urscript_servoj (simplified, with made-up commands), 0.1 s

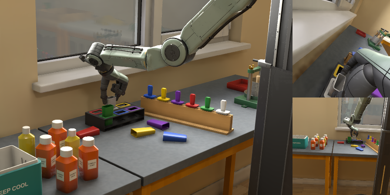R joints 61 35 52 -40 -88 110, 259 -624 99, 1 -20 -98, -97 -24 3, 27, tips 19 23 149, 20 85 150, 8 54 76, -13 51 67. Torso joints 767. Base. Camera 1183 1103 702, -51 -81 -29, -85 53 3
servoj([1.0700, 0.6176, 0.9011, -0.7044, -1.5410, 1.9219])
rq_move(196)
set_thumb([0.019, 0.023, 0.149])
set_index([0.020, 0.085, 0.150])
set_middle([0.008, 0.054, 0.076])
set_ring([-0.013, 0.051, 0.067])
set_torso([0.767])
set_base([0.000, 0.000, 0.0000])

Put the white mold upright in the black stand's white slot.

servoj([1.0703, 0.6208, 0.8857, -0.7044, -1.5312, 1.9295])
rq_move(229)
set_thumb([0.019, 0.025, 0.149])
set_index([0.020, 0.083, 0.150])
set_middle([0.008, 0.053, 0.076])
set_base([0.000, 0.000, -0.0004])
